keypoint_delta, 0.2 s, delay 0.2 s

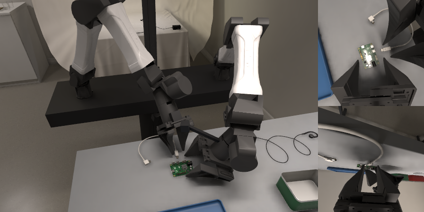R 46 512 443, 31 69 -66, 91 -1 42, 35. L 75 515 388, -47 88 6, 5 -4 100, 69. Camera 1331, -1 60 80, 100 2 0

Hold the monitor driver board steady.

R500506501498498498498499496 L504503500492496500494496500
